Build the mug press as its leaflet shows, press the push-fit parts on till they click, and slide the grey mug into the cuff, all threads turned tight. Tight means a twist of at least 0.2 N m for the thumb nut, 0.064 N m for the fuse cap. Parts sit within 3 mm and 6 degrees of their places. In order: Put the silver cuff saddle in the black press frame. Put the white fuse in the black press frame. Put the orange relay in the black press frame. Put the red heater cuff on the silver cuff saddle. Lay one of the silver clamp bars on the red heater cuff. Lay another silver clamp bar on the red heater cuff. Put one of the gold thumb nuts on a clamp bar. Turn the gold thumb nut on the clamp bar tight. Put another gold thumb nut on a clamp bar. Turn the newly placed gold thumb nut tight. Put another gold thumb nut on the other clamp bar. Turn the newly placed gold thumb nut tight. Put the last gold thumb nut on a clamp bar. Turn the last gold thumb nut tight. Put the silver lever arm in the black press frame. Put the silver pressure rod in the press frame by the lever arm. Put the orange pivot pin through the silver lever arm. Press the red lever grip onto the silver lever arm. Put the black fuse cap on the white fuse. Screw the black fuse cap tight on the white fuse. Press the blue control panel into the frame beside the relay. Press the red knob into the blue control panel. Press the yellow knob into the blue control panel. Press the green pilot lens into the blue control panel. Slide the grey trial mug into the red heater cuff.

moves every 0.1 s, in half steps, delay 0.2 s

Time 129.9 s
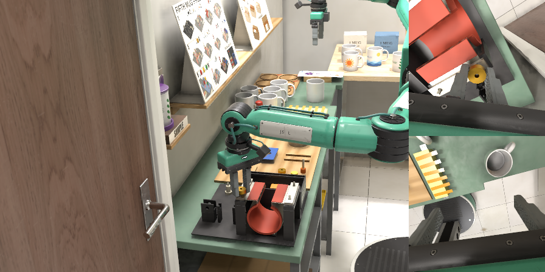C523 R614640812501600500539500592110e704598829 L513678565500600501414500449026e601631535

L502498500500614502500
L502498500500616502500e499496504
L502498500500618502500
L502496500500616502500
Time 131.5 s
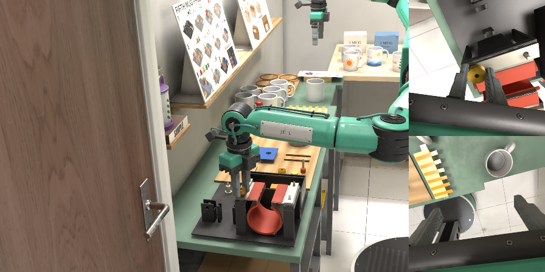C523 R614640812501600500539500592110e704598829 L513679565499600501580500559026e601631534

L502496502500618502500
L502496502500618502500
Re496502500 L502496502500616502500e498494502
L502496502502618502500
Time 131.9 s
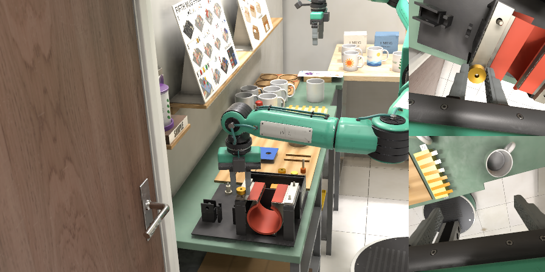C523 R614640812501600500539500592110e704598829 L513679565500600501598500480025e601631535

L502496502502616502500
L504496501502616502500
L504496501502616502500
L504496501502608502510
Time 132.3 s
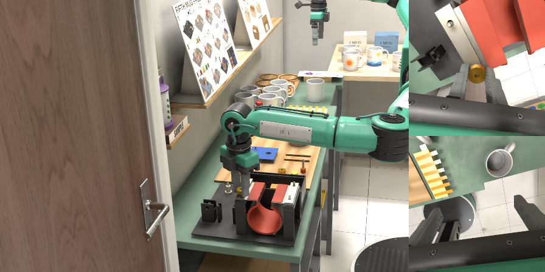C523 R614640812501600500539500592110e704598829 L513679565500600501550501414025e601631535

L504496501502570500509
L502496500500528500500
hold
L502498500500492500500
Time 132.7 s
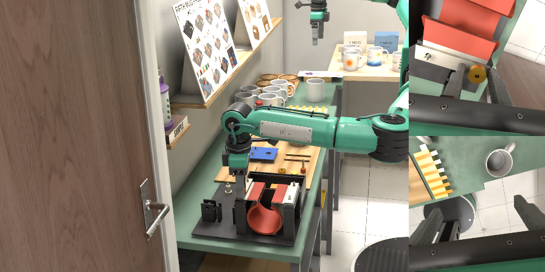C523 R614640812501600500539500592110e704598829 L513678565500600501482501402035e601631535

L502498502500452500500
L502498500500410500500
L502498500500388500500
Re496502500 L502498500500384500500e498494500
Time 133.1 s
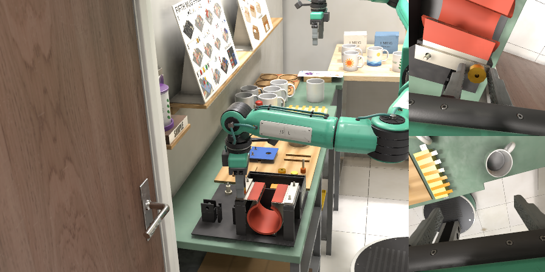C523 R614640812501600500539500592110e704598829 L513678565500600501493501400034e601631535

L502498502500384500500
L502496502500384500500
L504498500500382498500
L504498500500384498500
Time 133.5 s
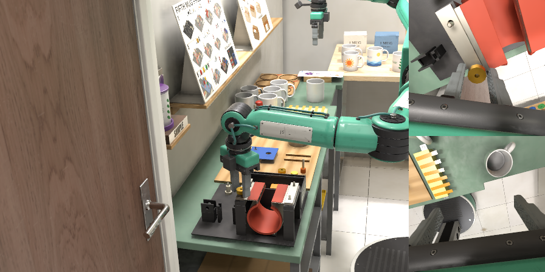C523 R614640812501600500539500592110e704598829 L513678565499600502567502426034e601630535

L502498500500384500500
L502498500498384500500
L502496500500384498500
L502496502500384498500
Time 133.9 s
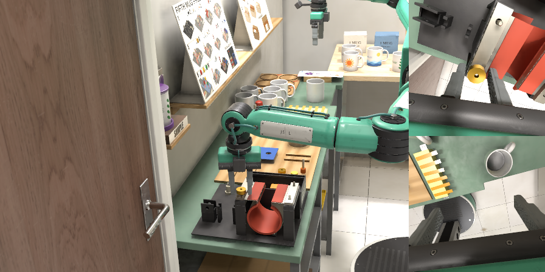C523 R614640812501600500539500592110e704598829 L513679565499600502600501501034e601631534

Re498500500 L502498502500382500500e496494502
L502498502500382500500
L502496500500384500500
L504498500500384498500
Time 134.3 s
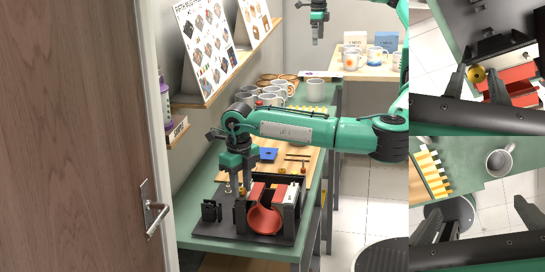C523 R614640812501600500539500592110e704598829 L513679565500600501566499575034e601631535

L502498500500384498500
L502498500500384500500
L502498500500382500500
L502498500500384500500
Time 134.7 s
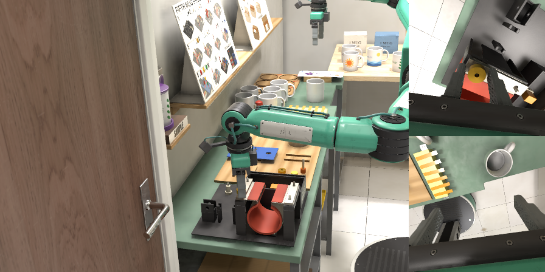C523 R614640812501600500539500592110e704598829 L513678565500600501489499599034e601631535

L502496502500384500500
Re496502500 L502498502500384498500e496494502
L502498500500384498500
L502496500500384500500
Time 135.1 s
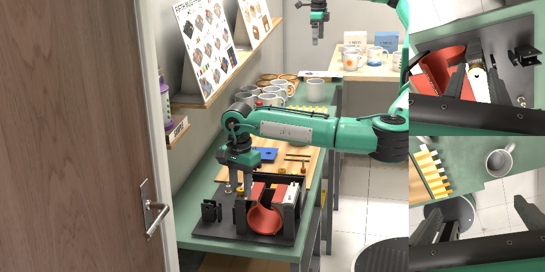C523 R614640812501600500539500592110e704598829 L513678565499600501419499558034e601631535

L504498500500382500500
L504498500500390500500
L502498500500430500500
hold
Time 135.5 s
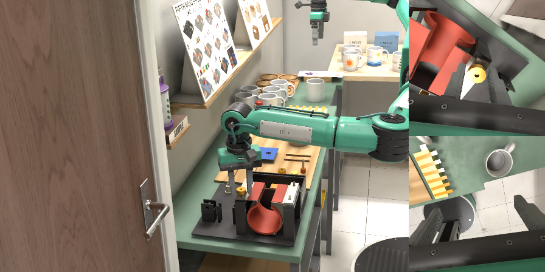C523 R614640812501600500539500592110e704599829 L513678565500600501402500478034e601631535

L502498502500496500500
L502498502500500500466
hold
hold
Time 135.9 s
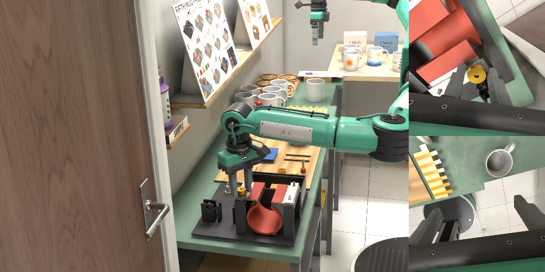C523 R614640812501600500539500592110e704599829 L513679565500600502414501449034e601631535

hold
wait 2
L502496500500546500504
L502496500500594500500
L502496500500616502500
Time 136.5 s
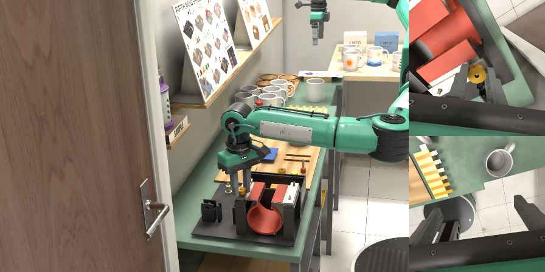C523 R614640812501600500539500592110e704599829 L513679565500600502414501449026e601631535

L502496500500616502500
L502496500500616502500e499496504
L502496500500618502500
L502496500500616502500
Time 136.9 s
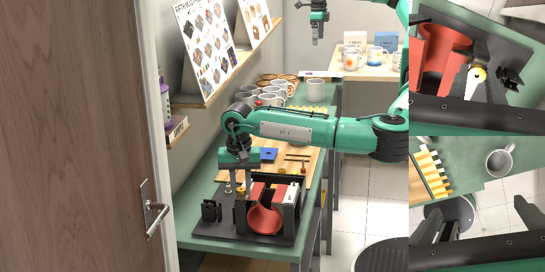C523 R614640812501600500539500592110e704599829 L513679565500600501402500520026e601631535

L502496500500616502500
L502496500500618502500
L502496500500616502500
L502496500500616502500
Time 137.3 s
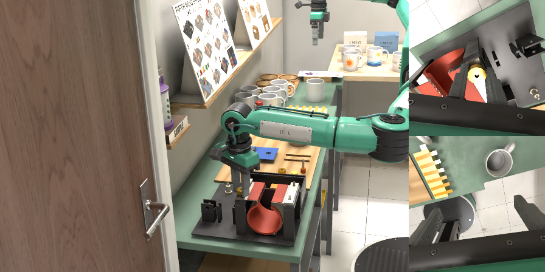C523 R614640812501600500539500592110e704598829 L513679565500600501449499586026e601631535

Re496498499 L502496502502616502500e498494502
L502496502502616502500
L502496502500616500500
L502496502500616500500
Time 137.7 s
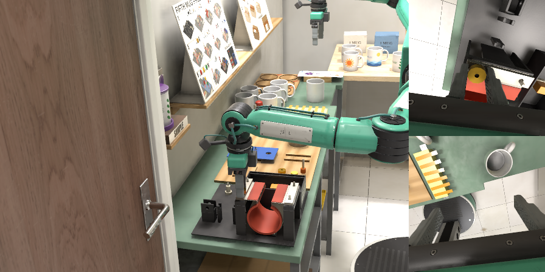C523 R614640812501600500539500592110e704598829 L513679565499600501530499595026e601631534

L502496502500618502500
L502496502500618502500
L502496500500616502500
L502496502500616502500
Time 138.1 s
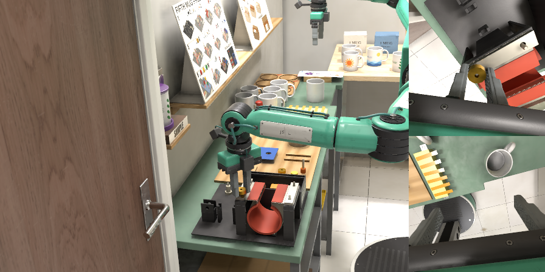C523 R614640812501600500539500592110e704598829 L513679565500600501591500541026e601631535

L502496502500616502500
L502496502500616502500
Re496502500 L502496502500618502500e498494502
L502496502502618502500
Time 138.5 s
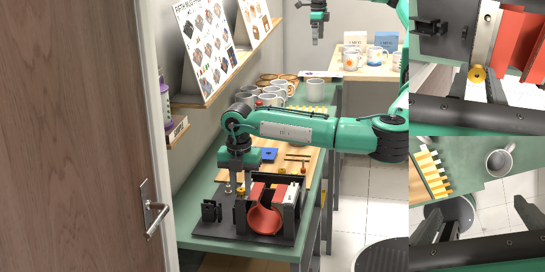C523 R614640812501600500539500592110e704598829 L513679565500600501592501461026e601631535

L502496502502618502500
L502496502502616502500
L502496502500608502510
L502496502500570502508
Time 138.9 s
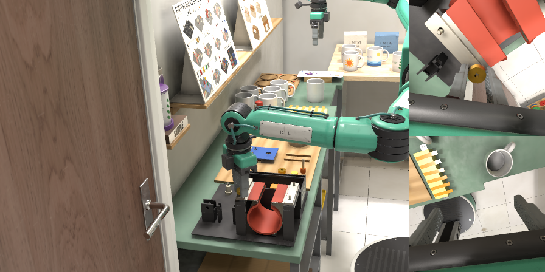C523 R614640812501600500539500592110e704599829 L513679565500600501531501405026e601631535

L504496500502528500500
hold
L502498500500492500500
L502498500500452500500
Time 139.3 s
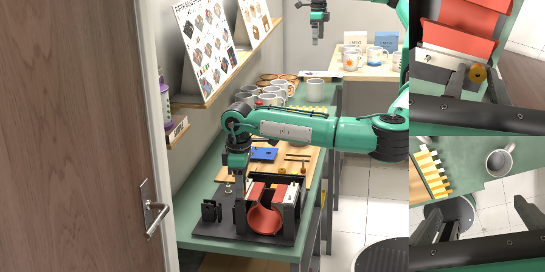C523 R614640812501600500539500592110e704599829 L513678565500600501480501402034e601631535

L502498502500410500500
L502498500500388500500
L502498500498384500500
Re496502500 L502498500500384498500e496494502
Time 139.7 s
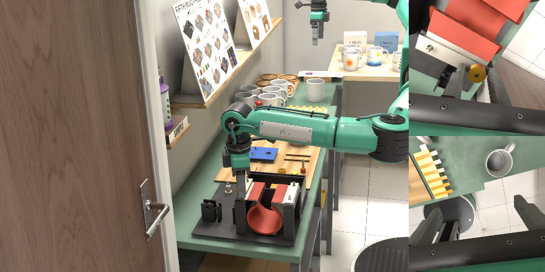C523 R614640812501600500539500592110e704599829 L513678565500600502512502401034e601631535

L502498502500384498500
L502496500500382500500
L504498500498384500500
L502496500500384500500
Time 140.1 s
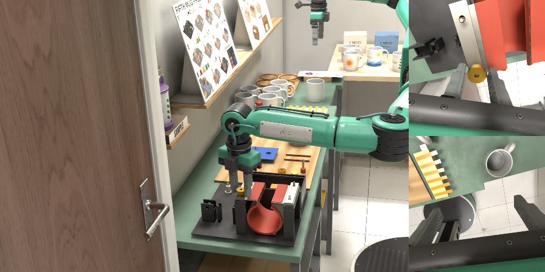C523 R614640812501600500539500592110e704599829 L513678565500600502582501442034e601630535

L502498502500384498500
L502498502500384498500
L502498500500382500500
L502498500500382500500
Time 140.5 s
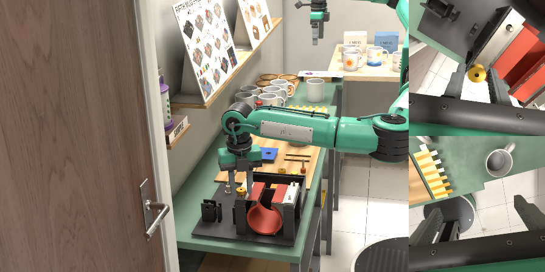C523 R614640812501600500539500592110e704599829 L513678565499600502598500521034e601631535

Re496502500 L504498500500384498500e496494502
Re500490496 L502496502500384498500
L502496502500384500500
L502498500500384500500
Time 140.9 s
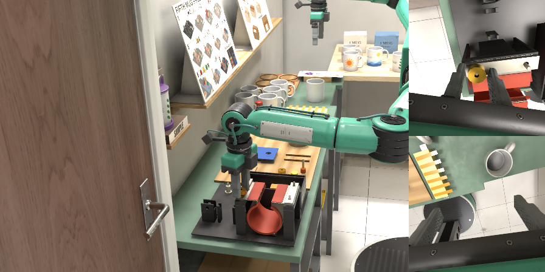C523 R614640812501600500539500592110e704599830 L513679565500600501549499587034e601631535

L502498498500384500500
L502498500500384498500
L502498502500384498500
L502498502500384500500
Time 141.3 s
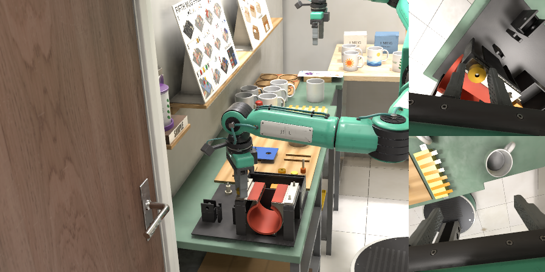C523 R614640812501600500539500592110e704598829 L513678565499600501468499595034e601631535

L502496500500382500500
L504496500500382500500e499496504
L504498500500384500500
L502498502500384500500
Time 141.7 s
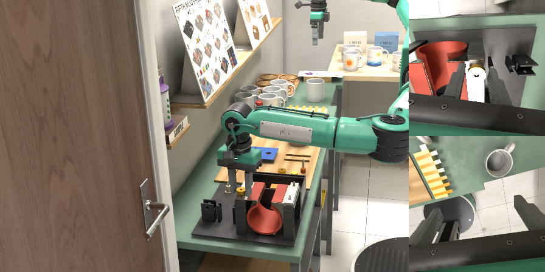C523 R614640812501600500539500592110e704598829 L513678565500600501408499540034e601631535

L502498500500390498500
L502498500500430498500
L502498500500472500500
hold
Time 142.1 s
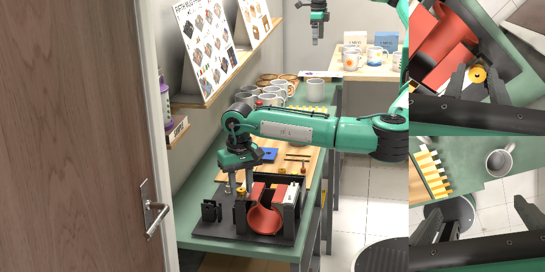C523 R614640812501600500539500592110e704597829 L513678565500600502408501460034e601631535

L502496502500500500493
hold
L502498502500502500493
L502498500500502502493
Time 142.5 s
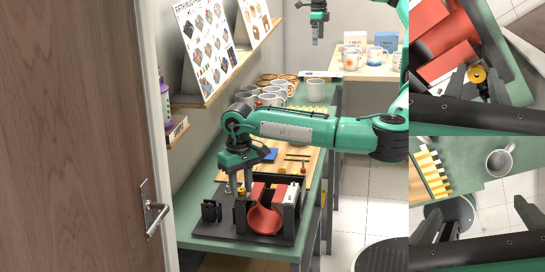C523 R614640812501600500539500592110e704597829 L513678565500600502414501449031e601631535

hold
hold
L504498500498500500493
L504498500498498500504
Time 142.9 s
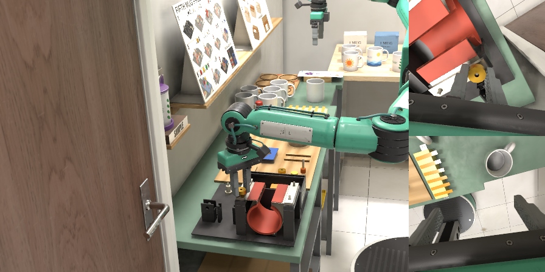C523 R614640812501600500539500592110e704597829 L513678565499600502413500450025e601631535

hold
hold
hold
hold
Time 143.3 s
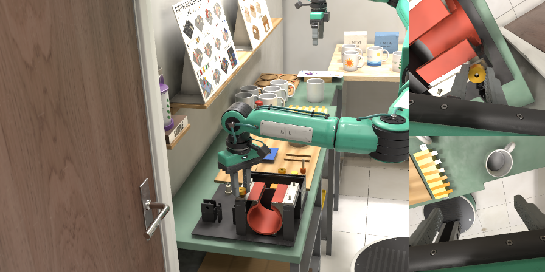C523 R614640812501600500539500592110e704597829 L513678565499600501414500449025e601631534

L502498502500548500500
L502498502500594500500
L502498502500614500500
Re496500499 L502498502500616500500e496494502
L502498502500618500500
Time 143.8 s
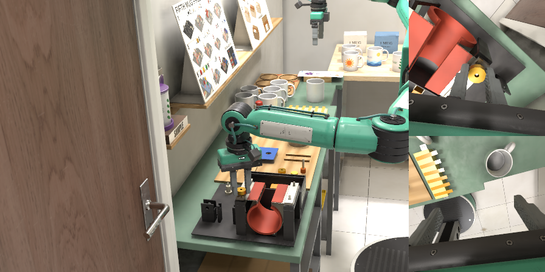C523 R614640812501600500539500592110e704597829 L513678565500600501401500489025e601631535

L502498502502616500500
L502498502502616502500
L502498502500616502500
L502498502500616502500
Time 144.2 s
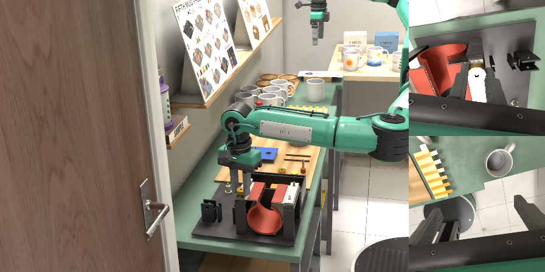C523 R614640812501600500539500592110e704598829 L513678565500600501425499567025e601631535

L502498502500618502500
L502498502500616502500
L502498502502616500500
Re498500500 L504498500502616500500e498494502
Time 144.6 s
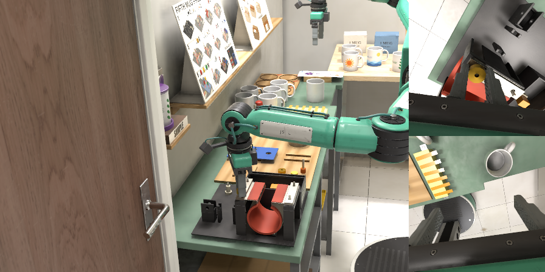C523 R614640812501600500539500592110e704598829 L513678565499600501499499600025e601631535

L502496500502616502500
L502496500502616502500
L502496502500616502500
L502496502500616502500
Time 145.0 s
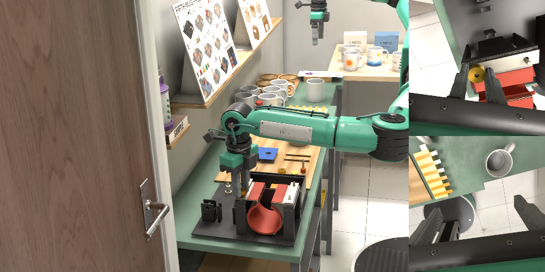C523 R614640812501600500539500592110e704598829 L513679565500600501574499567025e601630535

L502496502500618502500
L502496500500616502500
L502496500500616502500
L502496500500618502500
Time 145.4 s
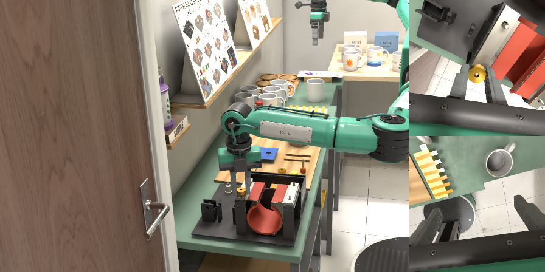C523 R614640812501600500539500592110e704598829 L513679565500600501600500491025e601631535

L502496500500618502500e498496502
L502496500500618502500
L502496502500610502500
L504496501500572500504
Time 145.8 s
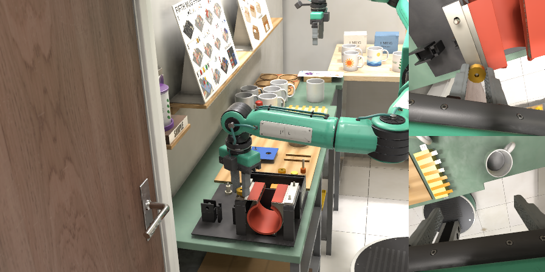C523 R614640812501600500539500592110e704597829 L513679565500600501561501421025e601631535

L502496502502530500500
hold
hold
hold
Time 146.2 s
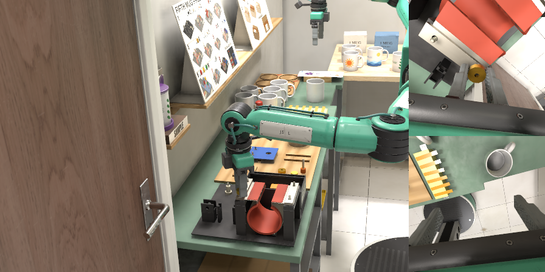C523 R614640812501600500539500592110e704597829 L513678565500600502523501403026e601631535

hold
L502498500500500502513
hold
L504498500
hold
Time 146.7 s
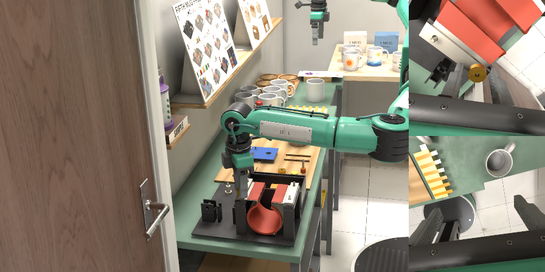C523 R614640812501600500539500592110e704597829 L513678565500600502522502403039e601631535

L502492500
L502482500
L502474502
L505466505500496500500
L508468517500486500504
